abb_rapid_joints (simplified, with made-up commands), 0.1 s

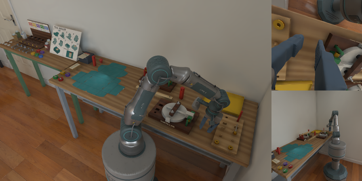R joints 50 14 111 7 64 -61, 329 -313 93, -2 19 -98, -13 97 19, 33. Torso joints 62. Base. Camera -508 -497 987, 60 50 -62, 63 -78 -2
MoveAbsJ [49.9,14.4,110.8,7.0,63.9,-61.2], v10, fine, tool0;
g_MoveTo 33.1;
Set_torso [61.7];
Set_base [0.0,0.0,0.0];

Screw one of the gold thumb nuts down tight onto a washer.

MoveAbsJ [53.1,19.9,104.9,5.1,64.2,-67.6], v300, fine, tool0;
Set_base [0.1,-0.1,0.0];
